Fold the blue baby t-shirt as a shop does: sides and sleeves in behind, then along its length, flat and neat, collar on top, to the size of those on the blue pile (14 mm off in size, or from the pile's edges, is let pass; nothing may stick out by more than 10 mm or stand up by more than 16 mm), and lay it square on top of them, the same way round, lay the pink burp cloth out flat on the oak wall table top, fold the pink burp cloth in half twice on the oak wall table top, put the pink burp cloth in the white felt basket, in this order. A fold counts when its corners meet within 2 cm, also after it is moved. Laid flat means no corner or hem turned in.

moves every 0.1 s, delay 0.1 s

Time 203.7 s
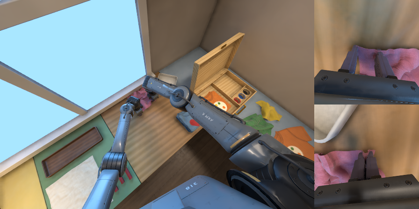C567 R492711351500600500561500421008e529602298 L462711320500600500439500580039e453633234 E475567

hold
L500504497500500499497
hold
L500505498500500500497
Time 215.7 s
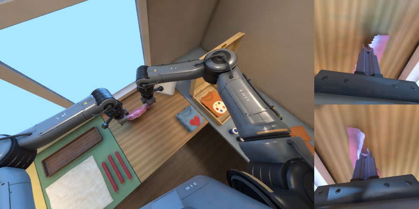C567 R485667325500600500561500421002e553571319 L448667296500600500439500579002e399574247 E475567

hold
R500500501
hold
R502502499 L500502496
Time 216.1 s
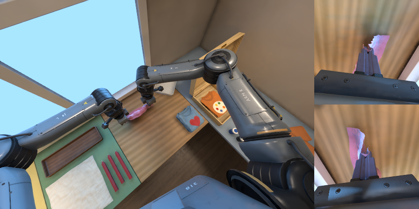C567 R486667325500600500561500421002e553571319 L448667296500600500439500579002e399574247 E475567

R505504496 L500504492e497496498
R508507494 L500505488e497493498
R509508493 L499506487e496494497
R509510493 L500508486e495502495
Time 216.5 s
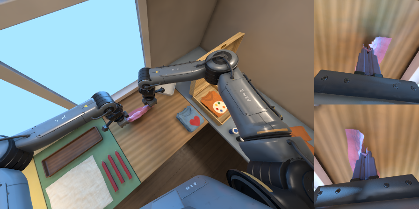C567 R490671320500600500560500420002e556573315 L449670289500600500440500580002e399575243 E475567

R510512491 L501509484e494505494
R511512489 L504510484e496507495
R511513488 L505512484e499510497
R511514489 L507514484e500510498
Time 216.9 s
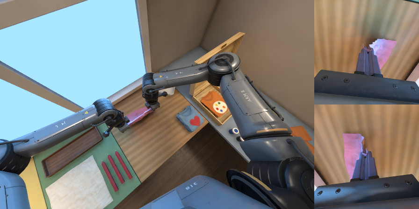C567 R492674319500600500561500421002e558574319 L449673286500600501439500579002e396574244 E475567

R511516488 L507516483e501510499
R512517487 L508517483
R513518487 L509518483
R513518487 L509519482
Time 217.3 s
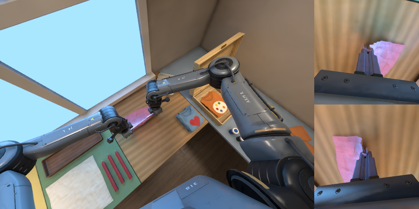C567 R498684308500600500561500420002e564581315 L455683275501600501440500580002e397582240 E475567

R513518487 L510519482
R513518487 L510519482
R514518487 L509519483
R513518487 L509520483
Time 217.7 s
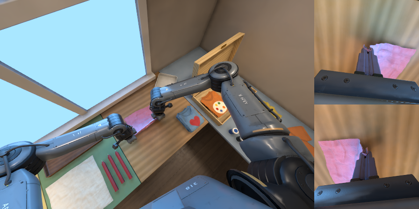C567 R503692302500600500560500420002e567587314 L460691268501600501440500580002e399589240 E475567

R513518488 L509520483
R513518488 L509519484
R513517488 L509518485
R513516489 L508518485
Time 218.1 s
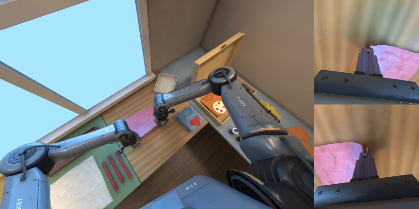C567 R507698296500600500560500420002e568590313 L464698262501600501440500580002e401594240 E475567

R512515489 L508517485
R512514490 L508514485499500501500
R512512490 L508513486
R511510491 L507512487
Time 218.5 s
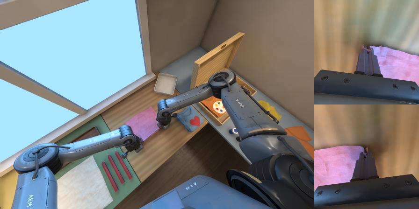C567 R512705291500600499560500420002e571595312 L469704256501600501439500580002e404600239 E475567

R510509492 L506510487
R509508493 L505508489
R508506494 L504507490
R506504497e500500500 L502504493
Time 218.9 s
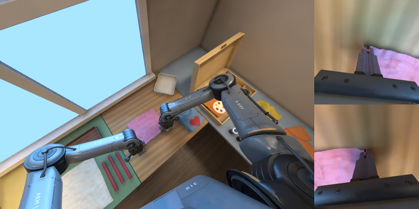C567 R515708286500600500560500420002e573598310 L472708251501600500439500579002e407604239 E475567

L500502496
hold
hold
R503501501497500497500 L499502498496500498500
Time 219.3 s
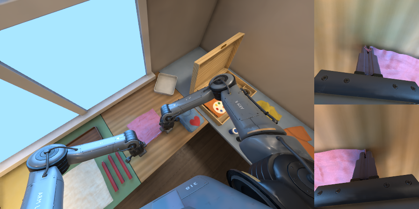C567 R516709285500600500560500420003e573598310 L473709251501600500439500580002e407605239 E475567

R504501500493500494500 L500502498492500495500
R503500500491500492500 L500501498490500493500
R503500499490499491500 L500501498490500493500
R504500498490499492500 L501501497490500493500
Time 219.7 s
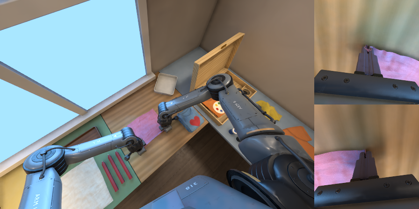C567 R516709285508599489560487421002e570598310 L473709250509599490440514579002e406604238 E475567

R504500498492500493517 L501501498491500494518
R503500499 L501501498494500496500
R501500500498500498500
hold
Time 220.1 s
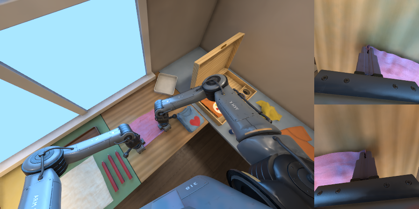C567 R517709284515597479559474423008e565599310 L474709250516597480441526577006e405605237 E475567

L499501500
hold
hold
hold
hold
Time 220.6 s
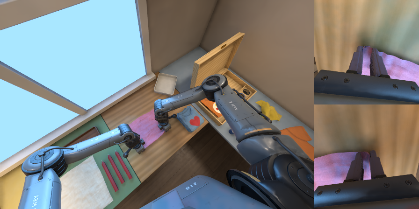C567 R517709284516597479559474423019e565599310 L474709250516597479441526577020e405605237 E475567

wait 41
R501500500500500500516 L501500500500500500516
R502500498 L502499498
R503499496500500500532 L503499496500500500532
R504498494 L504498494
R506497493500500500540 L505498493500500500540
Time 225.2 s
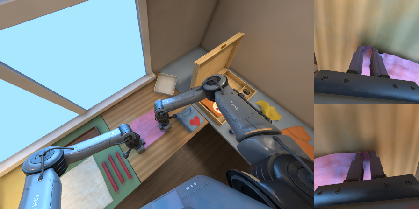C567 R518708283516597479559474423023e566599310 L475709249516597479441526577022e405605237 E475567

R506497492500500500536 L506498492500500500536
R506498492 L506497492
R506498493 L506497492
R505497493 L505497493
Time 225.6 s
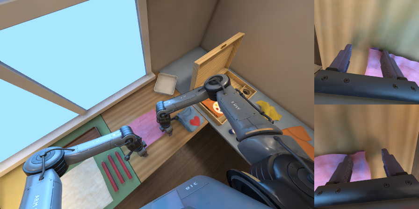C567 R521707280515597479559474423066e568599310 L477707245516597480441526577066e405606236 E475567

R503492496 L503492496
R501486499 L501486499
R499481501e501487505 L500481501
R500479501 L500480501e497487505
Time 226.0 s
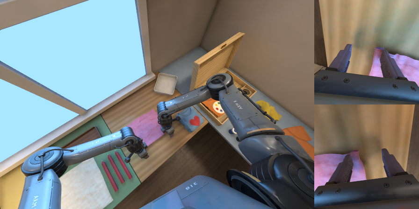C567 R522703278515597479559474423066e570595312 L478703244516597480441526577066e404604237 E475567

R500487500 L500487500
R500496500
R500500499
hold
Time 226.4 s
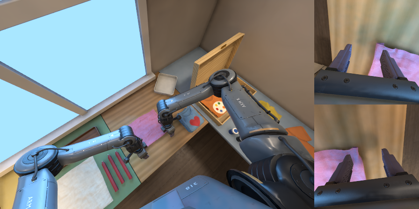C567 R522698278516597479559474423066e570593312 L478699244516597479441526577066e403601238 E475567

R499500501501500500492 L500500501500500501493
R494501503502500501500 L499500507501500501500
R488502507502500502479 L497501514503500502480
R483503510503500503500 L496502519504500503500
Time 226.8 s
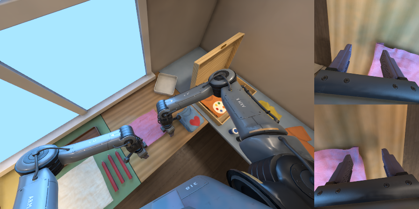C567 R520699279515597481559476423054e569593312 L478699246515597481441524577054e404601239 E475567

R481504511505500504484 L495504522504500504485
R481506512506500504500 L495506524505500504500
R480507513506500504490 L495507525506500504490
R479509513506500505500 L494508526507500505500
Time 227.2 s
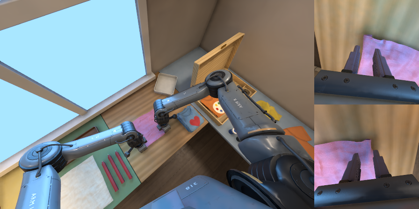C567 R512701284509599488560485421024e565594312 L476701256509599488440516578025e408600242 E475567

R481511512507500505492 L494510525507500505492
R485513510507500505500 L494513521507500505500
R489514508506500505500 L495514515506500505500
R494514505 L497514509504500503500
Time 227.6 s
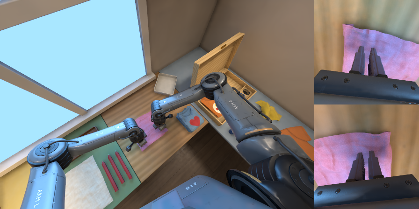C567 R504706289502600498561497421014e562598310 L473706266502600498439503579014e412602244 E475567

R497512503501500501500 L499513504e505503502
R498507501 L499508501
hold
hold
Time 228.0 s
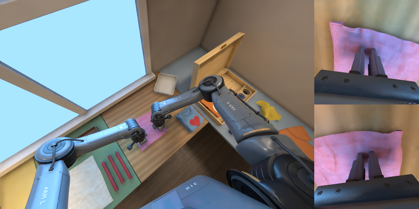C567 R503710291500600500561500421014e561599310 L473710268500600500439500579014e413603245 E475567

L500500499
hold
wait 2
R500501500 L500501500
R500502500
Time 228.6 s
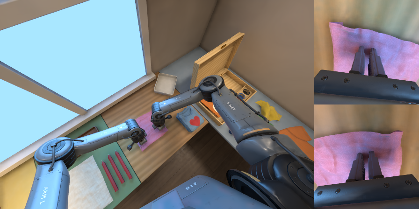C567 R503710291500600500561500421014e561599310 L473710267500600500439500579014e413603244 E475567

L500501500
R500501500 L500501500
R500502500 L500502500
R501501499 L501502499
